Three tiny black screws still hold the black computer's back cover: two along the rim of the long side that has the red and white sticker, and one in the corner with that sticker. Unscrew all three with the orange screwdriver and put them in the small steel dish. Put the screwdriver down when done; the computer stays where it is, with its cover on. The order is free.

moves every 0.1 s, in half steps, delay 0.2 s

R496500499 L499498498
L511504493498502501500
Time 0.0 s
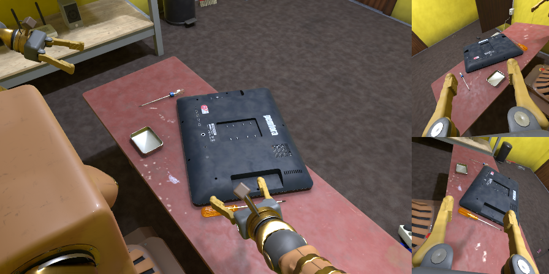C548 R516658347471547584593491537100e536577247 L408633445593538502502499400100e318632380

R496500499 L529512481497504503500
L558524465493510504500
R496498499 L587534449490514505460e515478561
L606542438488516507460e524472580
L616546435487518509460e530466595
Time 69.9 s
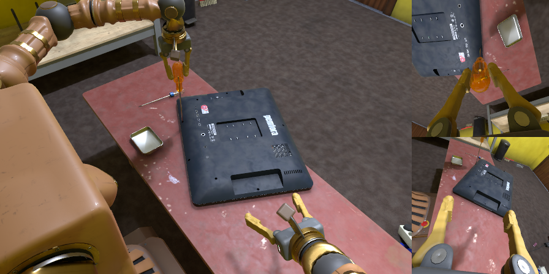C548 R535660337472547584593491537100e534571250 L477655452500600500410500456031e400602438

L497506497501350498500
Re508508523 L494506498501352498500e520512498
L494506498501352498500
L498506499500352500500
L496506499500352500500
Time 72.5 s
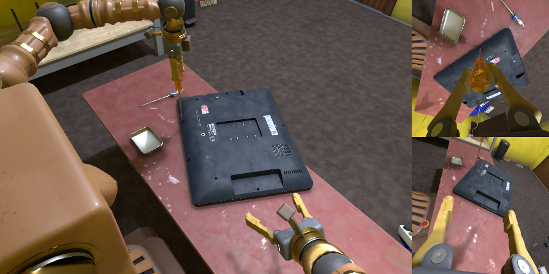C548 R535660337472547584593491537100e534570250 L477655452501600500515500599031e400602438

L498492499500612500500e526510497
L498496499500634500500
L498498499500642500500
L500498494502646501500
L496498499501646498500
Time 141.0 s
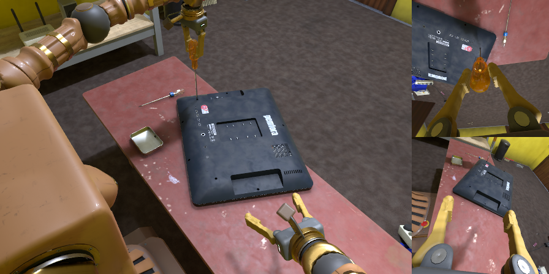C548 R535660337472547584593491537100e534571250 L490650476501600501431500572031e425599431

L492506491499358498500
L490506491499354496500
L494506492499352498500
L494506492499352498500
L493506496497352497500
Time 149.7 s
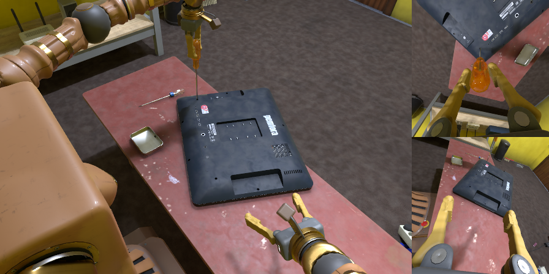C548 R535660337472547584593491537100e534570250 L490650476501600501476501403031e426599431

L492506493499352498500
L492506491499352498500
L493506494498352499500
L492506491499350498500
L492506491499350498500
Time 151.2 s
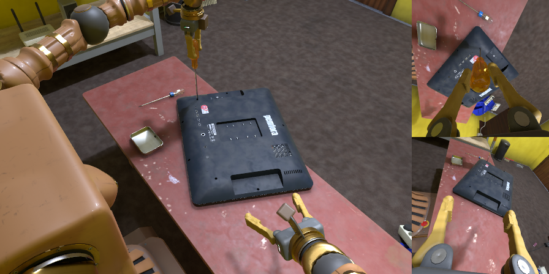C548 R535660337472547584593491537100e534571250 L490650476502600502524498597031e424601432

hold
L492506491498478499500
hold
hold
hold
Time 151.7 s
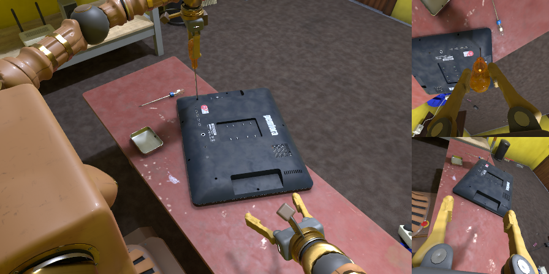C548 R535660337472547584593491537100e534571250 L490650476501600502470499595031e425600431

hold
L492498493
L493492489500506500500
L494492492499546502500
L495492490501590502500e542508479
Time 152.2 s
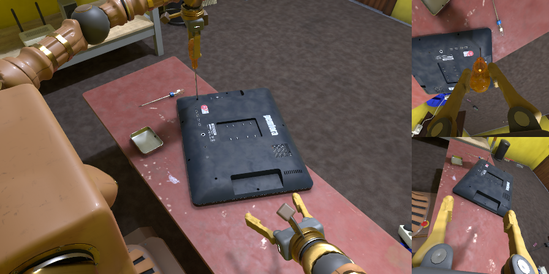C548 R535660337472547584593491537100e534571250 L490650476501600501470499595031e425600431

L494494492501626502500
L490498493502640501500
L492498493502646501500
L492498491502646501500
L492498491502646501500
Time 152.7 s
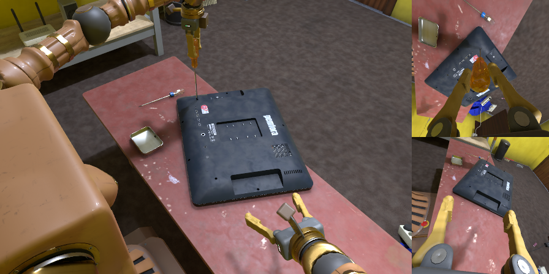C548 R535660337472547584593491537100e534570250 L490649476501600501538499592031e425601431

L492498491502646501500
L496498493501646502500
L496498493501648502500
L496498493501648502500
L492498493502648501500
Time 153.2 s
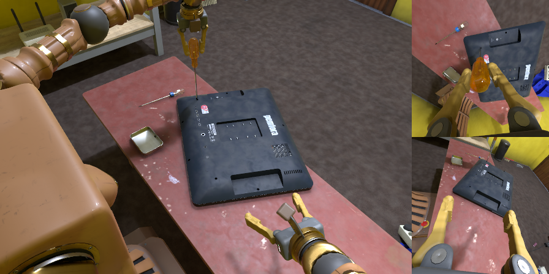C548 R535660337472547584593491537100e534570250 L490649476501600501599499514031e424600432

L490498493502646501500
L492498493502646501500
L496498493501646502500
L496498493501648502500
L496498493501648502500
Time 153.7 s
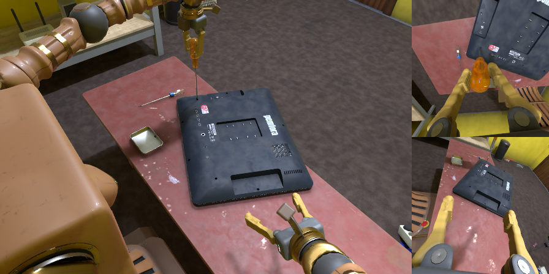C548 R535660337472547584593491537100e534570250 L490649476501600501562500421031e424600432

L490498493502646501500
L490498493502646501500
L494498492501646502500
L497498491501648502500
L496498493501648502500
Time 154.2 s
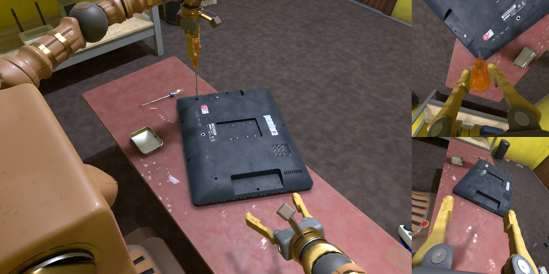C548 R535660337472547584593491537100e534570250 L489649476501600502463502407031e424599432

L494498492501648502500
L493498494501646502500
L494498492501646502500
L490498493502646501500
L490498491502648501500
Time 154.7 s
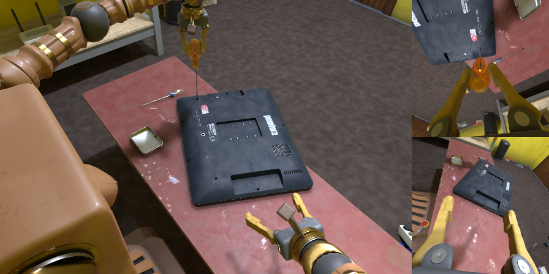C548 R535660337472547584593491537100e534570250 L490649476501600501401501486031e425598431

L494498492501640502500
L495498494499602502500
hold
L492498493500520500500
hold
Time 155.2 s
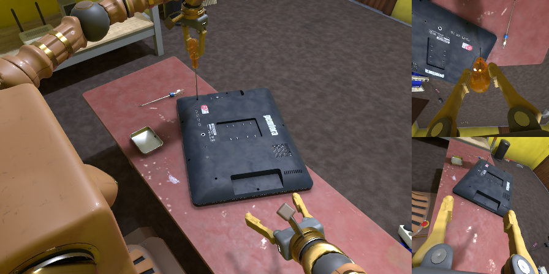C548 R535660337472547584593491537100e534570250 L490649476501600501426500567031e425598431

hold
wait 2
L493500494
L493506494
L494510492
L493510489e528522483
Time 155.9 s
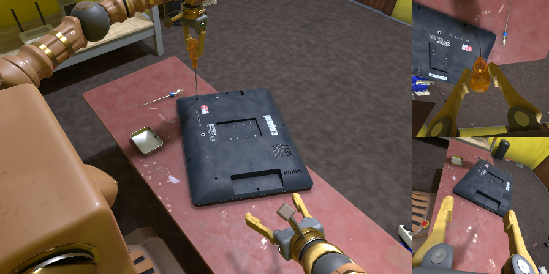C548 R535660337472547584593491537100e534570250 L490649476501600501432500573031e426598431

L491506489501494498500
L491504487501454498500
L490504491499410498500
L493504489499374498500
L492504493497358497500
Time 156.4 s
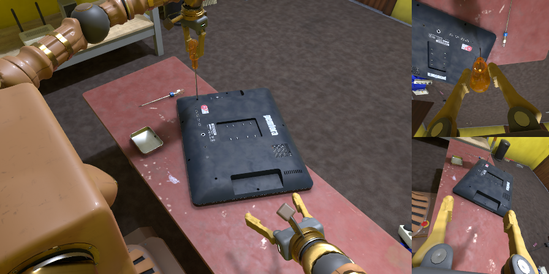C548 R535660337471547584593491537100e534570250 L490650476501600502428500569031e425600431

L492504491497352497500
L493504494497352497500
L493504494497352497500
L495506490499352498500
L494506492499352498500
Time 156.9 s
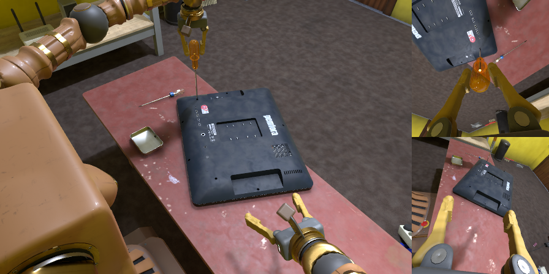C548 R535660337472547584593491537100e534570250 L490650476501600502402502482031e424600432

L494506492499352498500
L493506496497352497500
L494506492499352498500
L494506492499350498500
L496506493498350499500e540518479
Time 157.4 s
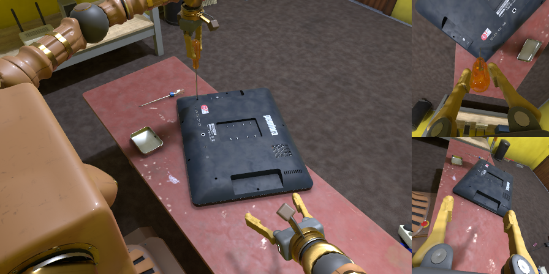C548 R535660337472547584593491537100e534570250 L490650476501600502466502406031e424600431

L491506495497350497500
L491506495497352497500
L492506491499352498500
L496506493498352499500
L495506490498352499500
